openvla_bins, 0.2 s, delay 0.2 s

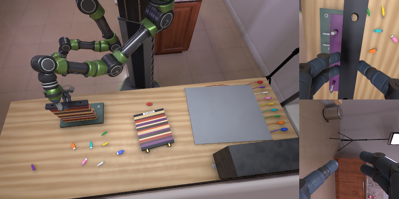R -766 -258 1226, -90 44 6, -24 -37 -90, 34, tips 0 -26 146, 12 25 146, -12 25 146. L -422 22 844, 1 47 88, 11 88 -46, 22, tips 0 20 145, 12 -19 146, -12 -19 146. Base. Camera 1923, 0 -47 -88

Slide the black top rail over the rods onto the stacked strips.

128 128 128 128 128 128 69 128 128 128 128 128 128 128 128 128 117 120 137 123 127 128 14 128 128 128 128 128 128 128 128 128 128 128 128
